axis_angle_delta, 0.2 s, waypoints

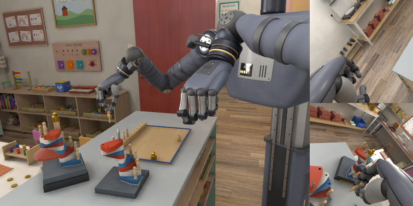R 471 -385 283, 5 -3 -100, 93 -37 6, 2, tips 15 37 124, 24 54 125, 6 54 125, -10 43 56, -22 42 51. L 453 114 353, 0 0 -100, -98 -18 0, 9, tips 18 -30 106, 18 -64 107, 7 -44 74, -10 -40 66, -22 -39 59. Base. Camera 782 494 541, -49 -83 -26, -85 52 -5

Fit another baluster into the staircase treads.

right position: 2.4 2.9 -3.5; rotation: 0.07 -0.10 -0.99 4.0; gripper: 0.0; thumb: 0.2 1.2 -0.4; index: -0.2 -0.8 -0.3; middle: 0.0 -0.5 -0.2; ring: 0.0 0.0 0.0; little: 0.0 0.0 0.0
left position: 0.0 0.0 0.0; rotation: -0.78 0.61 -0.18 0.1; gripper: 0.9; thumb: 0.0 0.0 0.0; index: 0.0 0.0 0.0; middle: 0.0 0.0 0.0; ring: 0.0 0.0 0.0; little: 0.0 -0.1 0.0
base: 0.0 0.0 0.0
